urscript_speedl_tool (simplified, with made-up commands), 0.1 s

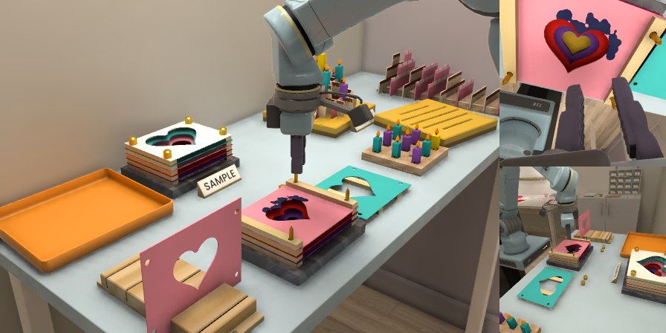R 65 337 727, 1 100 -4, 20 3 98, 24. Base. Camera 1264, -1 42 91, 100 2 0

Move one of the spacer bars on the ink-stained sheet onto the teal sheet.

speedl(in_tool([0.034, -0.122, 0.004, -0.05, 0.01, 0.73]), a=5)
rq_move(171)
set_base([0.000, 0.000, 0.00])
